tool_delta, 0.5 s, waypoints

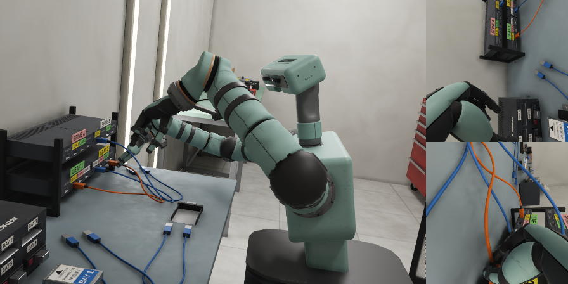R -266 496 1585, -58 81 8, -14 0 -99, 4, tips 13 30 104, 13 55 105, 6 37 62. L -118 247 936, -33 87 -37, 74 0 -67, 26, tips 13 -13 105, 13 -66 106, 5 -37 62. Base. Camera 561, 3 23 97, 99 -11 0

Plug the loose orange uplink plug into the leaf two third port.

R491498504500500500498t500502500i500495500m500500500 L500501500500500500499t500499500i500500500m500500500 B500500500
